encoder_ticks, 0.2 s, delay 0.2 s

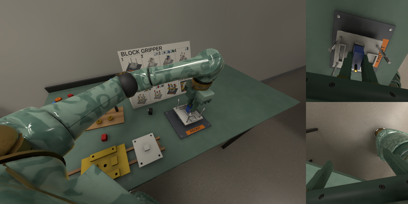R joints 113 78 -76 125 158 -137 15, 387 -351 198, 1 0 -100, -100 5 -1, 110. L joints 88 10 -67 80 123 -135 -104, 550 32 85, -1 0 -100, -63 -78 0, 19. Torso joints 230. Base. Head 29 46. Camera 185 38 445, 61 33 -72, 48 -88 0
3328,2936,1186,3475,3843,485,2218,110,3055,2167,1280,2960,3447,507,867,19,230,0,0,2048,2373,2569

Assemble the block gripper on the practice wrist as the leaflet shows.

3328,2937,1186,3475,3842,485,2218,110,3039,2166,1283,2960,3426,515,858,0,230,0,0,2048,2372,2570
